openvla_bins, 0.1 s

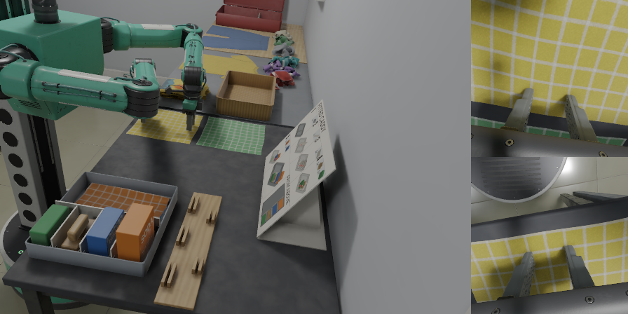R -370 -164 1504, -10 84 53, 12 -52 84, 40. L -182 -131 1491, -10 83 54, 13 -53 84, 42. Base. Camera 1523, 11 -84 -53

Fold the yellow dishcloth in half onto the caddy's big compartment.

128 128 128 128 128 128 94 128 128 128 128 128 128 97 128 128 128
